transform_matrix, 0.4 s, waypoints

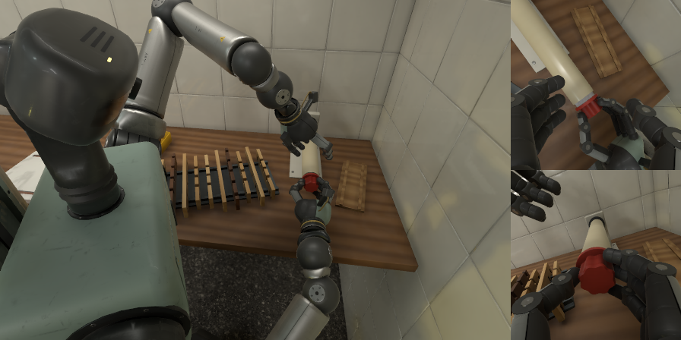R 511 184 122, 46 89 0, 87 -44 -23, 33, tips 0 -25 145, 23 17 145, 0 26 147, -23 19 145. L 515 204 230, 57 9 -82, 37 -92 15, 72, tips 0 45 145, 23 -44 147, 0 -44 146, -23 -44 147. Base. Camera 162 -315 630, 27 75 -61, 94 -34 0
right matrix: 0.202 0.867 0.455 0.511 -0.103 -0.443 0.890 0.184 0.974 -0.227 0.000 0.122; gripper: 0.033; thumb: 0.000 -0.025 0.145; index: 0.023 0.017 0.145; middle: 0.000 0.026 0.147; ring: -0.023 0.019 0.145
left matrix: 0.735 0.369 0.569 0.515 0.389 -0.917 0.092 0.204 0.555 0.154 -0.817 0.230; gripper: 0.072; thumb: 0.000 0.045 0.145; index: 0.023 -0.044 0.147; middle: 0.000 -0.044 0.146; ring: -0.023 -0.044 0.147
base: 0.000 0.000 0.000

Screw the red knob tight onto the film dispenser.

right matrix: 0.499 0.737 0.456 0.512 -0.253 -0.380 0.890 0.184 0.829 -0.559 -0.003 0.121; gripper: 0.035; thumb: 0.000 -0.026 0.145; middle: 0.000 0.027 0.147; ring: -0.023 0.020 0.145
left matrix: 0.735 0.369 0.569 0.516 0.389 -0.917 0.093 0.204 0.556 0.153 -0.817 0.230; thumb: 0.000 0.046 0.145; ring: -0.023 -0.045 0.147
base: 0.000 0.000 0.001
